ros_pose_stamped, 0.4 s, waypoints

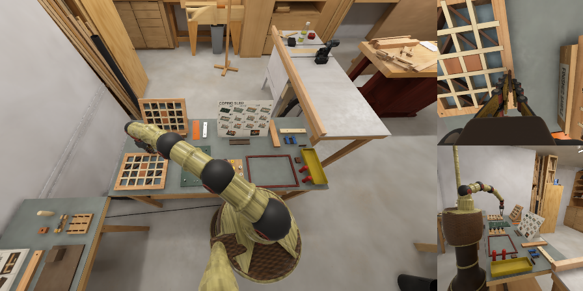R 639 555 931, 0 0 -100, 96 -28 0, 7. Base. Camera 45 186 1890, 48 -11 -87, -22 -98 1
pose: {position: {x: 0.6386, y: 0.5548, z: 0.9308}, orientation: {x: 0.800, y: 0.599, z: -0.001, w: 0.001}}
gripper: {position: 0.0072}
base: {forward: 0.0000, left: 0.0000, turn_left: 0.000}

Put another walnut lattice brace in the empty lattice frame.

pose: {position: {x: 0.6442, y: 0.5540, z: 0.9290}, orientation: {x: 0.771, y: 0.637, z: 0.001, w: -0.002}}
gripper: {position: 0.0002}
base: {forward: -0.0001, left: -0.0001, turn_left: 0.000}
